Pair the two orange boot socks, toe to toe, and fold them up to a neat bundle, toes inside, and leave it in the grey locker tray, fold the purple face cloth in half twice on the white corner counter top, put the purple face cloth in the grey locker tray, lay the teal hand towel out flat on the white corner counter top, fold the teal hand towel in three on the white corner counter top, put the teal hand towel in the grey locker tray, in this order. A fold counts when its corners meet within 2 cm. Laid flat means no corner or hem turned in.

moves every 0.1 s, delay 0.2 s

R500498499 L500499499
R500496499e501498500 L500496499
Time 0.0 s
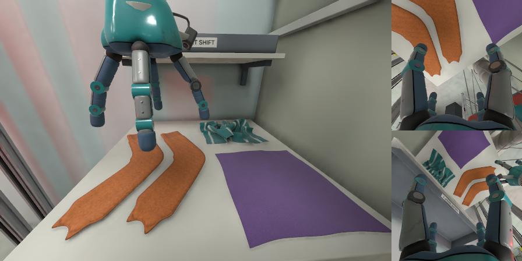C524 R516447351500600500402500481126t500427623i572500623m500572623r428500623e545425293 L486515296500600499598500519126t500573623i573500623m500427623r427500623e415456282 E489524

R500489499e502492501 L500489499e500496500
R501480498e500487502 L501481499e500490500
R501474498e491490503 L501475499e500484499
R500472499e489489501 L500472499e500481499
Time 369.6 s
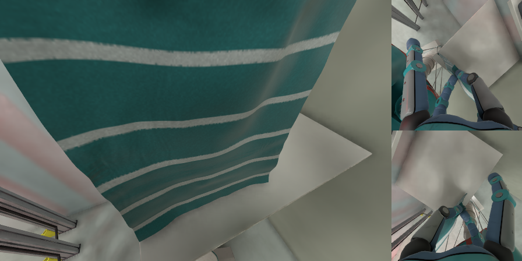C542 R536476297508595530519528406000t500505619i575500621m500518619r424500621e604430290 L481473274492597525457474586000t500506625i583500619m500494624r425500622e415419276 E494542

hold
L500499500
hold
hold
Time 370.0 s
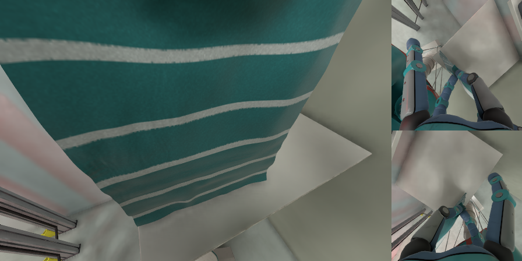C542 R536476297508595530519528406000t500505619i575500621m500518619r424500621e604430290 L481473274492597525457474586000t500506625i583500619m500494624r425500622e415419276 E494542

hold
hold
hold
hold
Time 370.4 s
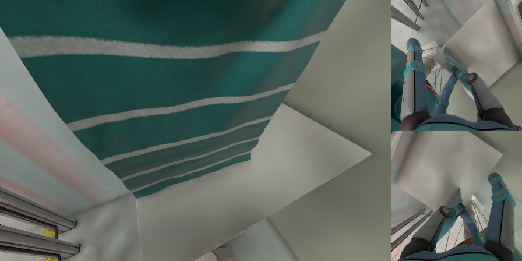C542 R536476297508595530519528406000t500505619i575500621m500518619r424500621e604430290 L481473274492597525457474586000t500506625i583500619m500494624r425500622e415419276 E494542

hold
hold
hold
hold
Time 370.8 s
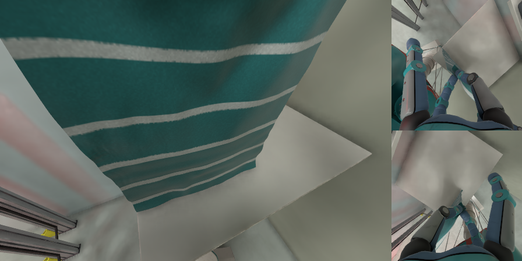C542 R536476297508595530519528406000t500505619i575500621m500518619r424500621e604430290 L481474274492597525457474586000t500506625i583500619m500494624r425500622e415419276 E494542

hold
hold
hold
hold
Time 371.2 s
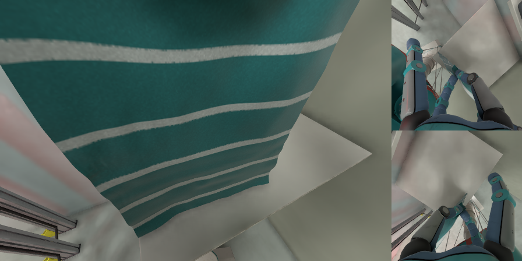C542 R536476297508595530519528406000t500505619i575500621m500518619r424500621e604430290 L481474274492597525457474586000t500506625i583500619m500494624r425500622e415419276 E494542

hold
hold
hold
hold
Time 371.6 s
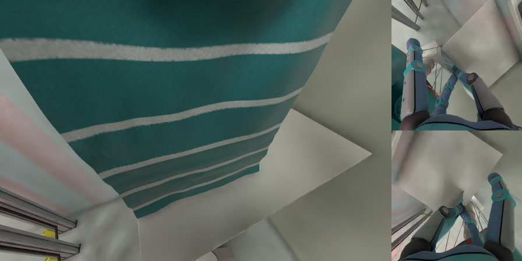C542 R536476297508595530519528406000t500505619i575500621m500518619r424500621e604430290 L481474274492597525457474586000t500506625i583500619m500494624r425500622e415419276 E494542

hold
hold
hold
hold
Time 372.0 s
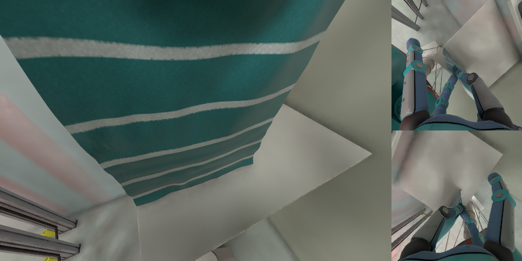C542 R536476297508595530519528406000t500505619i575500621m500518619r424500621e604430290 L481474274492597525457474586000t500506625i583500619m500494624r425500622e415419276 E494542

hold
hold
hold
hold
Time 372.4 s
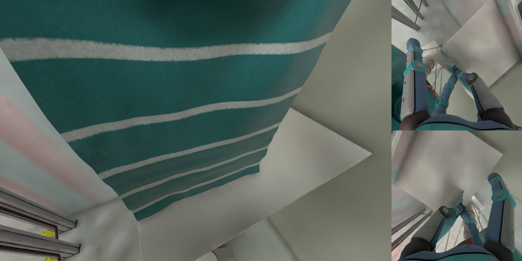C542 R536476297508595530519528406000t500505619i575500621m500518619r424500621e604430290 L481474274492597525457474586000t500506625i583500619m500494624r425500622e415419276 E494542

hold
hold
hold
hold
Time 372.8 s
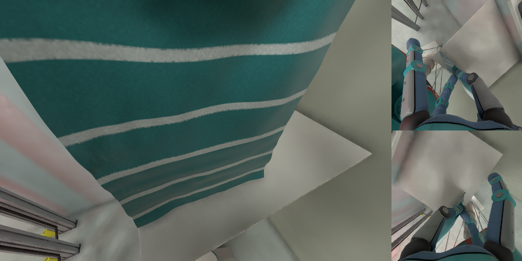C542 R536476297508595530519528406000t500505619i575500621m500518619r424500621e604430290 L481474274492597525457474586000t500506625i583500619m500494624r425500622e415419276 E494542

hold
hold
hold
hold
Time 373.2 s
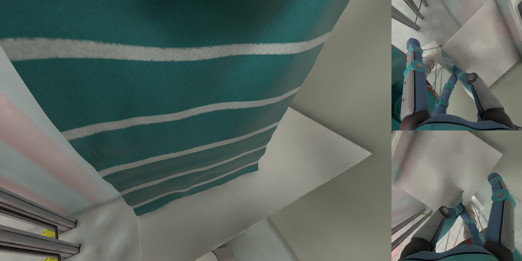C542 R536476297508595530519528406000t500505619i575500621m500518619r424500621e604430290 L481474274492597525457474586000t500506625i583500619m500494624r425500622e415419276 E494542

hold
hold
hold
hold
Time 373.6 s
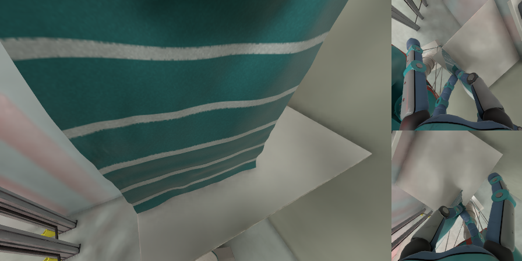C542 R536476297508595530519528406000t500505619i575500621m500518619r424500621e604430290 L481474274492597525457474586000t500506625i583500619m500494624r425500622e415419276 E494542

hold
hold
hold
hold
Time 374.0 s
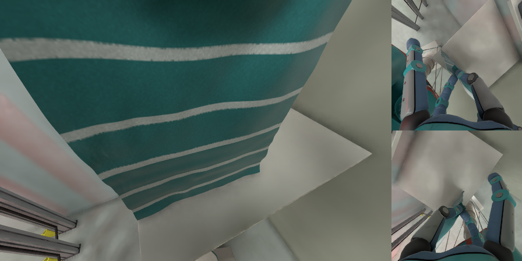C542 R536476297508595530519528406000t500505619i575500621m500518619r424500621e604430290 L481474274492597525457474586000t500506625i583500619m500494624r425500622e415419276 E494542

hold
hold
hold
hold
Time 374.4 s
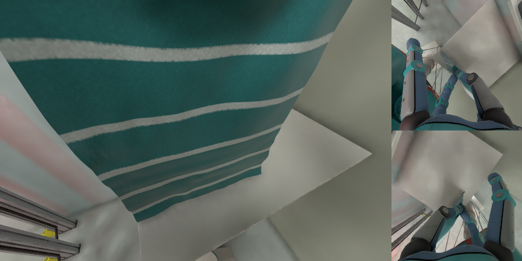C542 R536476297508595530519528406000t500505619i575500621m500518619r424500621e604430290 L481474274492597525457474586000t500506625i583500619m500494624r425500622e415419276 E494542

hold
hold
hold
hold
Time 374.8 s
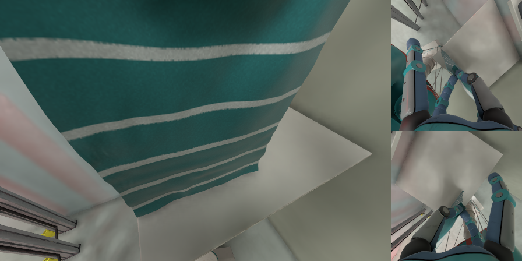C542 R536476297508595530519528406000t500505619i575500621m500518619r424500621e604430290 L481474274492597525457474586000t500506625i583500619m500494624r425500622e415419276 E494542

hold
hold
hold
hold
hold
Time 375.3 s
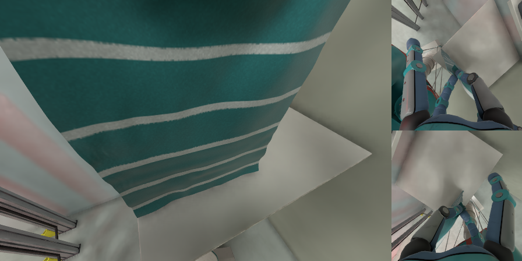C542 R536476297508595530519528406000t500505619i575500621m500518619r424500621e604430290 L481474274492597525457474586000t500506625i583500619m500494624r425500622e415419276 E494542

hold
hold
hold
hold
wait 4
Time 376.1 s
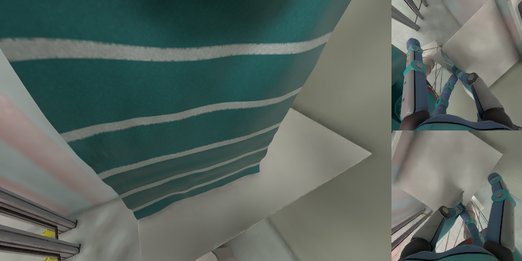C542 R536476297508595530519528406000t500505619i575500621m500518619r424500621e604430290 L481474274492597525457474586000t500506625i583500619m500494624r425500622e415419276 E494542

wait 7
R505495502501500499500 L505497502
R509492505501500497500 L509495505
R511490506501500497500 L511494506
R510493507501501497500e505494493 L510496507
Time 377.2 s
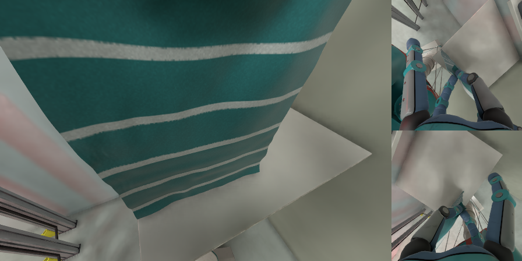C542 R537475297509595530519528406000t500505619i575500621m500518619r424500621e605430290 L481473275492597525457474586000t500506625i583500619m500494624r425500622e415419276 E494542

R504500512501501498500e502494495 L504503513
R498508518e498500502 L499510518
R495514521 L495514521
R494517522 L493516522
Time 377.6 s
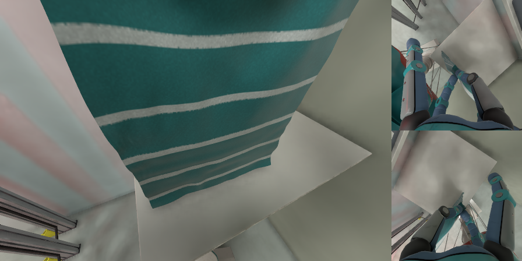C542 R541473301513594531519529406000t500505619i575500621m500518619r424500621e606428288 L485473279491596525457474586000t500506625i583500619m500494624r425500622e418420278 E494542

R494517520 L493516520
R493516519 L493516519
R493518520 L492518520501500500500
R493520522501499501500 L492520522
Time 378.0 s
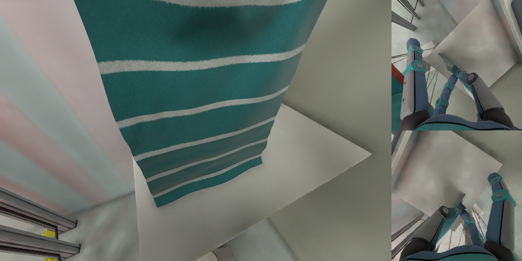C542 R538481310513594531520528406000t500505619i575500621m500518619r424500621e604432291 L483480288492597525457474587000t500506625i583500619m500494624r425500622e415426280 E494542

R493521522501499502500 L493521522501500500500
R493521521501500503500 L493521521502500500500
R493521521501500503500 L493521521502500501500
R493521521 L492521521
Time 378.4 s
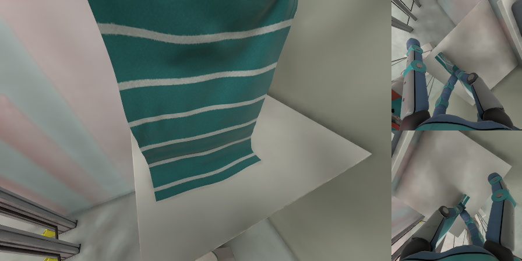C542 R535490320512594532520529406000t500505619i575500621m500518619r424500621e601438295 L479489298492596525457474586000t500506625i583500619m500494624r425500622e412432283 E494542

R493521521501499502500 L493521521501500500500
R493521522 L492521521502500500500
R494521521501500502500 L493521521
R494521521501500503500 L493521521501500501500
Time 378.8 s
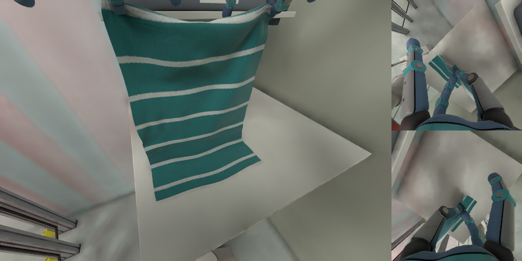C542 R532499329508594532519530407000t500505619i575500621m500518619r424500621e599445299 L476499307491596527457472586000t500506625i583500619m500494624r425500622e410439285 E494542

R493522521501499503500 L493521521501500501500
R494520520501499502500 L493520519502500500500
R496511511501500501500 L495512511
R499502503 L498503503
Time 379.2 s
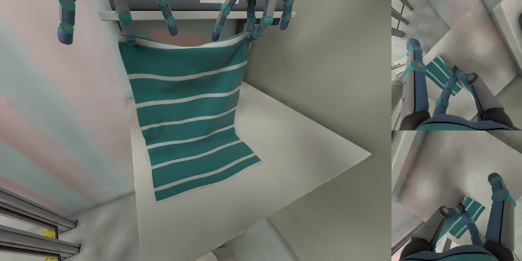C542 R529509339505594533519532407000t500505620i575500621m500518619r424500621e596452302 L473509317490595528457470585000t500506625i583500619m500494624r425500622e409446287 E494542

hold
hold
hold
hold
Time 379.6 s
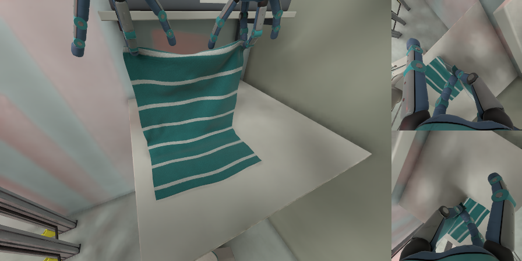C542 R528512343504594534519532407000t500505620i575500621m500518619r424500621e594454302 L472512320491595530457469585000t500506625i583500619m500494624r425500622e408448287 E494542

hold
hold
hold
hold
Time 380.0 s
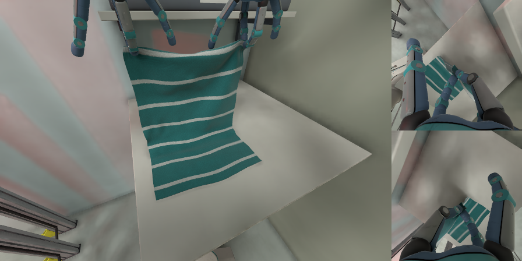C542 R528512343504594534518532407000t500505620i575500621m500518619r424500621e595454302 L472512320491595530457469585000t500506625i583500619m500494624r425500622e408448287 E494542

hold
hold
hold
hold
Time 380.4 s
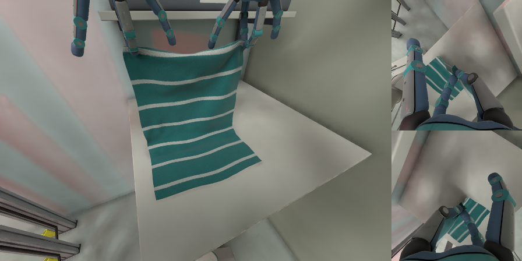C542 R528512343504594534518532407000t500505620i575500621m500518619r424500621e595454302 L472512320491595530457469585000t500506625i583500619m500494624r425500622e408448287 E494542

hold
hold
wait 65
R500499497 L501499497
R502502489499499500500 L503501488499500500500
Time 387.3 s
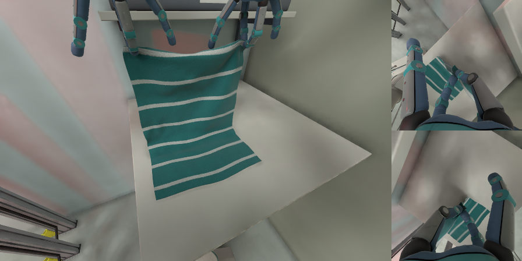C542 R528512343504594534518532407000t500505620i575500621m500518619r424500621e595454302 L472512320491595530457469585000t500506625i583500619m500494624r425500622e408448287 E494542

R505504480497499500500 L506504478497499500500
R507505476497499500500 L508505474497498499500
R507505476497499500500 L509506473497498499500
R507506476496499499500 L508506472496499499500e504499501
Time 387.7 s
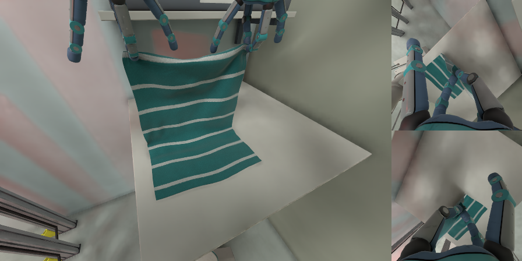C542 R529514337503595531519530407000t500505620i575500621m500518619r424500621e596454302 L473513314490596527456472585000t500506625i583500619m500494624r425500622e408448287 E494542

R507506476496499499500 L508506473496499499500
R507506476496499499500 L508506474497499499500
R506507476497499500500 L508507473497499499500
R506512477497499500500 L507512475497499499500
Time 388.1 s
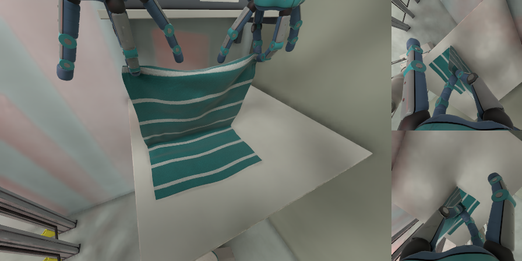C542 R532517327504596526521525406000t500505619i575500621m500518619r424500621e601455300 L477516303492597522454476586000t500506625i583500619m500493624r425500622e411448288 E494542

R507516478497499500500 L507516478497499499500
R507519480497500500500 L508519480497500499500
R507521480497500500500 L508521480498500499500
R508522480497500500500 L507521480498500499500
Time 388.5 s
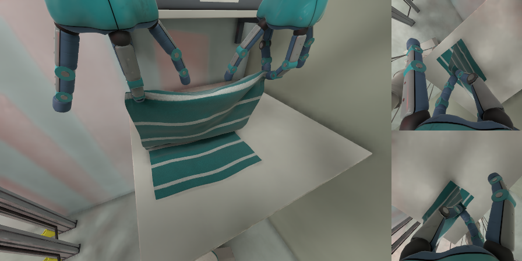C542 R535523317504597522523521405000t500505619i575500621m500518619r424500621e604457299 L480522293493598518453481586000t500506625i583500619m500493624r425500622e414452290 E494542

R508521480497500500500 L507521480498500499500
R507521481498500500500 L507521480498500499500
R507522480498500501500 L507521480498500499500
R507522480497500501500 L507521480498500499500
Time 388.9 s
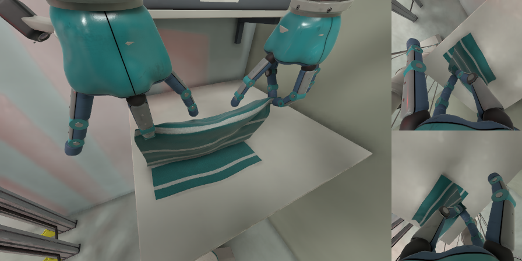C542 R538532309504598518523517404000t500505619i575500621m500518619r424500621e607463298 L483532285494599515452484586000t500506625i583500619m500493624r425500622e418458292 E494542

R508521480497500500500 L507521480498500499500
R507521480497500500500e505513497 L507521481498500499500
R506519482e505512497 L507520482498500499500
R504512488499500500500e502506499 L505512489
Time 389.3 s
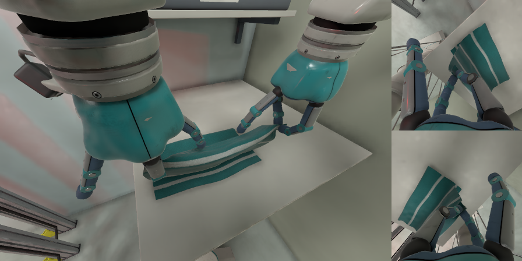C542 R541542301503599514522513403000t500505619i575500621m500518619r424500621e609469297 L486541276495599512452487587000t500506625i583500619m500493624r425500622e423467293 E494542

Re501501500 L502503495
hold
hold
hold
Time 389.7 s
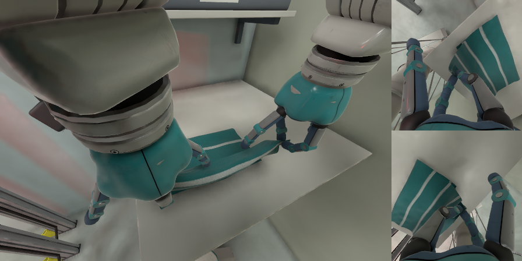C542 R543547297503599513522512403000t500505619i575500621m500518619r424500621e610473296 L488546272496599510452489587000t500506625i583500619m500493624r425500622e426472293 E494542

hold
hold
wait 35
R497489507501500500500 L497489507
R494480514502500500500 L494479514501500501500
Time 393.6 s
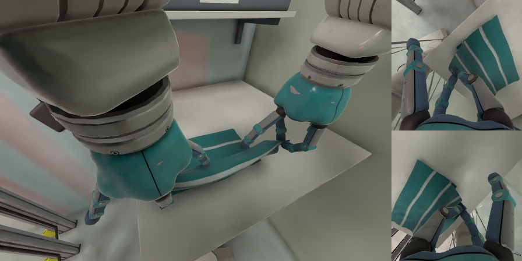C542 R543547297503599512522512403000t500505619i575500621m500518619r424500621e610473296 L488546272496599510452489587000t500506625i583500619m500493624r425500622e426472293 E494542

R493475518503500500500 L493475517502500501500
R493476517 L493476517502500501500
R494475517502500499500e498493502 L493475517503500501500e490478498
R493475517503500499500 L493475517503500501500
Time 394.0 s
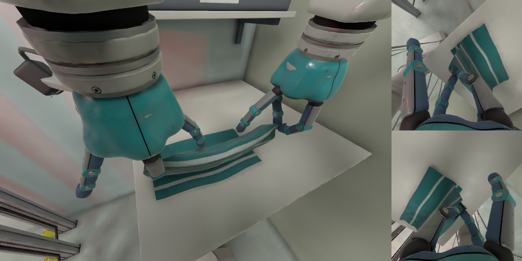C542 R540539303503599515522514404000t500505619i575500621m500518619r424500621e609469297 L486538278495599512452487587000t500506625i583500619m500493624r425500622e423467293 E494542

R493476517503500500500 L494476517502500501500
R493476518503500500500 L493476517502500501500
R493476518503500500500e493478502 L493475517502500501500
R493476517503500500500 L493475517502500501500e491484495
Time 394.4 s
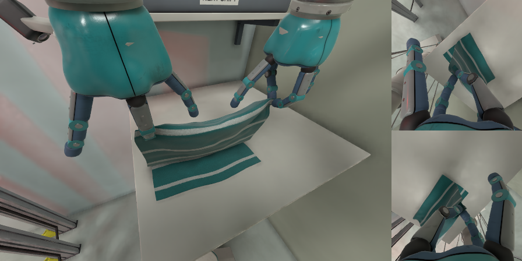C542 R537530311503598519522518404000t500505619i575500621m500518619r424500621e607465298 L483529286494599515452483586000t500506625i583500619m500493624r425500622e418459292 E494542

R493475517503500499500 L493475516503500501500e492483495
R493476516 L495476515e493483495
R497486509501500500500 L496487509
L499494503
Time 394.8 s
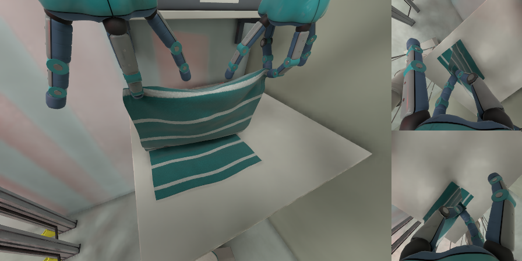C542 R534519319504597523523522405000t500505619i575500621m500518619r424500621e604456299 L480518294493598519453480586000t500506625i583500619m500493624r425500622e414451289 E494542

R500498500501500500500
hold
hold
hold
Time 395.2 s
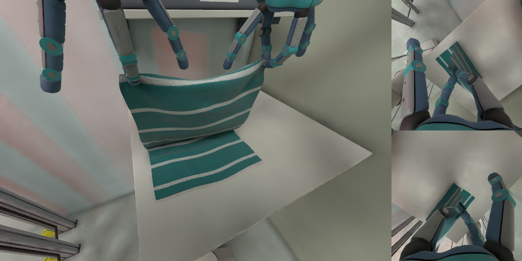C542 R534517321504597524523522405000t500505620i575500621m500518619r424500621e603454299 L479516296493598519453480586000t500506625i583500619m500493624r425500622e412448289 E494542

hold
L500499499
hold
hold
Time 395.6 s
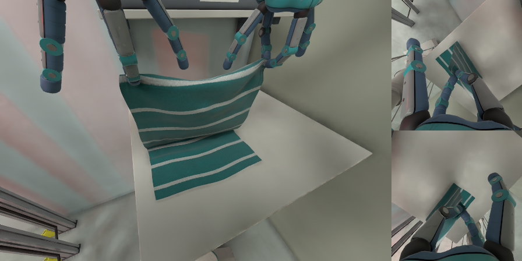C542 R534517321504597524523522405000t500505620i575500621m500518619r424500621e603454299 L479516296493598519453480586000t500506625i583500619m500493624r425500622e413448289 E494542

hold
hold
hold
hold
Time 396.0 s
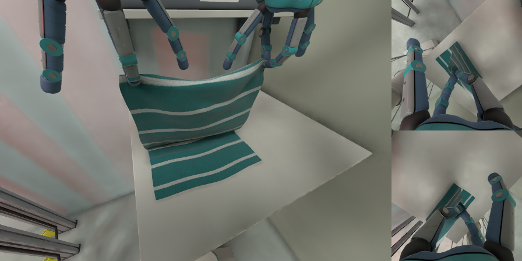C542 R534517321504597524523522405000t500505620i575500621m500518619r424500621e603454299 L479516296493598519453480586000t500506625i583500619m500493624r425500622e413448289 E494542

hold
hold
hold
hold
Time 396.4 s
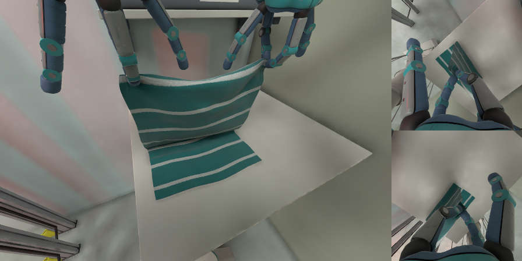C542 R534517321504597524523522405000t500505620i575500621m500518619r424500621e603454299 L479516296493598519453480586000t500506625i583500619m500493624r425500622e412448289 E494542

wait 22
R500493499 L500494499
R500488499 L500491499
R500490499 L500492499
hold
hold
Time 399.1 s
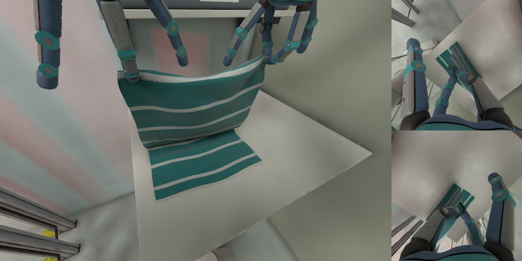C542 R534515321504597524523522405000t500505620i575500621m500518619r424500621e603453299 L479514296493598519453480586000t500506625i583500619m500493624r425500622e412447288 E494542

hold
hold
hold
hold
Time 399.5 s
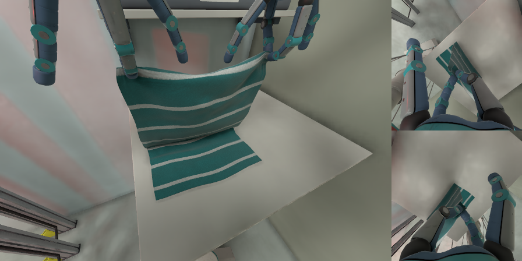C542 R534514321504597524523522405000t500505620i575500621m500518619r424500621e603453299 L479513296493598519453480586000t500506625i583500619m500493624r425500622e412447288 E494542

hold
hold
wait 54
R503506493499500500500 L502506493
R505514487498500500500 L505514487499500500500
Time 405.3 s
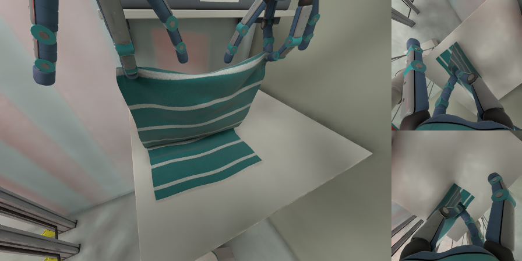C542 R534514321504597524523522405000t500505620i575500621m500518619r424500621e603453299 L479513296493598519453480586000t500506625i583500619m500493624r425500622e412447288 E494542

R506518484498500500500 L506518485498500499500
R505518485498500501500 L506518485498500499500
R505519484498500501500 L505518484498500499500
R506519484498500500500 L506519484498500499500
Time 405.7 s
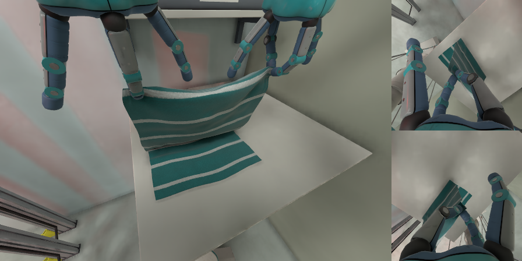C542 R536520316504598521523520405000t500505619i575500621m500518619r424500621e604456299 L481520291493598517453482586000t500506625i583500619m500493625r425500622e414450289 E494542

R507520483498500500500 L506521484
R506521483498500500500 L506521484498500499500
R506522483497500500500 L506521483
R506522483 L506522483498500499500
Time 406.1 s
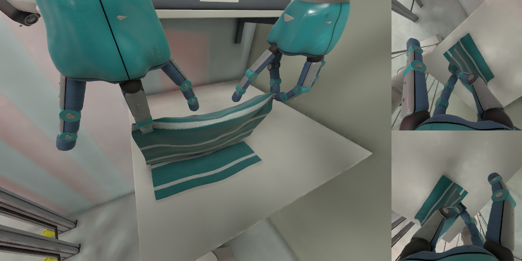C542 R538530309503598518523517404000t500505619i575500621m500518619r424500621e607461298 L483529284494599515452484586000t500506625i583500619m500493625r425500622e418456291 E494542

R506521483498500501500 L506522484
R506521483498500501500 L506521484498500499500
R506521483498500500500 L506521483
R506520484498500500500 L505520485498500500500
